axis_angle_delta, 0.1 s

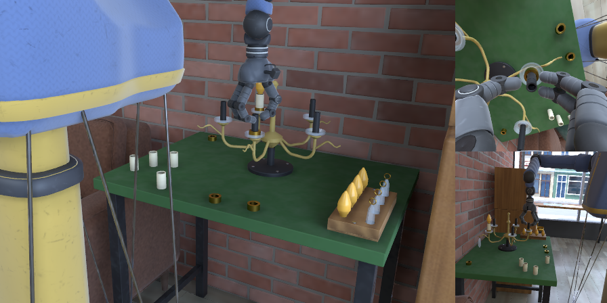R 554 -125 199, 0 -3 -100, -92 38 -1, 30, tips 0 -29 159, 15 23 160, -15 24 160. Base. Camera -544 -728 520, 80 51 -32, 54 -84 2

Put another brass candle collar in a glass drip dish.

position: -0.1 0.1 3.7; rotation: 0.19 0.28 0.94 0.3; gripper: 4.8; thumb: 0.0 -0.7 0.0; index: 0.0 1.1 0.0; middle: 0.0 0.9 0.0
base: 0.0 0.0 0.0
